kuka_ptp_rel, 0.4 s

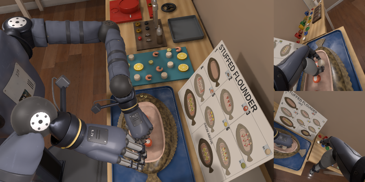R joints 105 66 -70 123 -97 95 -124, 458 -259 310, 0 0 -100, 100 0 0, 96, tips 15 -12 123, 21 106 124, 4 106 125, -13 107 122, -28 104 102. L joints 75 16 -84 98 62 -59 22, 483 -107 59, 0 0 -100, -46 89 0, 13, tips 15 -27 124, 15 -64 126, 7 -45 63, -10 -42 56, -22 -41 51. Torso joints 643. Base. Camera 565 -485 824, -9 62 -78, 99 0 -11

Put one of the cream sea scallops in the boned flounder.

R: PTP_REL {A1 0.10, A2 -0.07, A3 0.04, A4 -0.08, A5 0.08, A6 0.10, A7 -0.02}
L: PTP_REL {A1 -0.81, A2 0.07, A3 -1.45, A4 -0.52, A5 -1.11, A6 1.68, A7 0.19}
L: GRIP(0.0)
SET_torso({t1 -0.8})
